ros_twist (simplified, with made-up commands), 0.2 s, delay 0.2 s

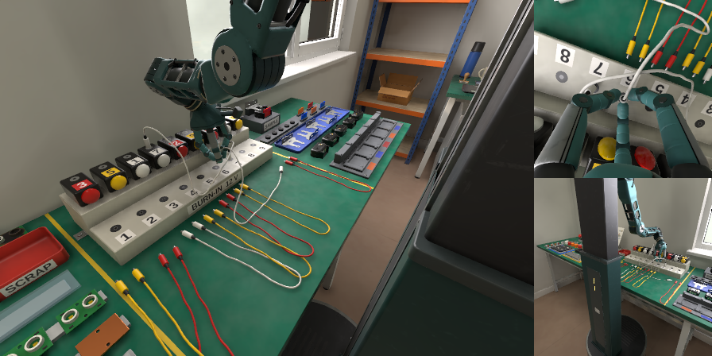R 424 -104 87, -18 -7 -98, 14 98 -10, 11, tips 0 -12 152, 12 7 152, -13 8 151. Base. Camera -43 304 442, 48 -66 -58, -80 -60 2

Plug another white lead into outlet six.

twist: {linear: {x: -0.002, y: 0.003, z: -0.006}, angular: {x: 0.00, y: 0.00, z: 0.00}}
gripper: {position: 0.000}
thumb: {thumb_x: 0.000, thumb_y: 0.000, thumb_z: 0.000}
index: {index_x: 0.000, index_y: 0.000, index_z: 0.000}
middle: {middle_x: -0.004, middle_y: 0.005, middle_z: 0.004}
cmd_vel: {linear: {x: 0.000, y: 0.000}, angular: {z: 0.00}}
